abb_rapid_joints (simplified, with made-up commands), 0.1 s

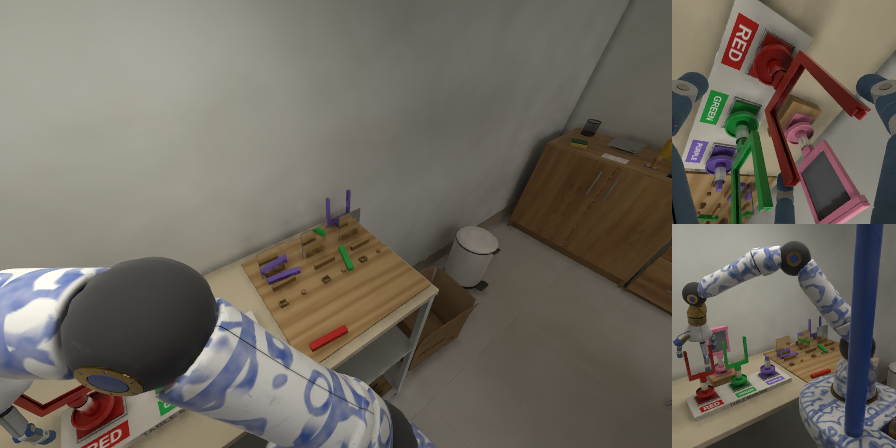R joints -48 29 5 84 -19 57 60, 456 395 1089, 30 0 -95, 95 0 30, 131, tips 0 -75 146, 63 37 147, -62 37 147. Torso joints 584. Base. Camera 9 101 1618, 62 -45 -65, -59 -81 0
MoveAbsJ [-47.7,29.1,4.5,83.8,-18.6,57.2,60.4], v10, fine, tool0;
g_MoveTo 130.8;
Set_thumb [0.0,-75.3,146.5];
Set_index [62.8,36.6,146.8];
Set_middle [-61.8,37.3,146.8];
Set_torso [584.1];
Set_base [0.0,0.0,0.0];

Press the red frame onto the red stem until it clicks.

g_MoveTo 133.8;
Set_thumb [0.0,-75.7,146.2];
Set_index [64.7,37.0,146.3];
Set_middle [-64.9,37.3,146.2];
Set_base [0.0,-0.2,0.0];
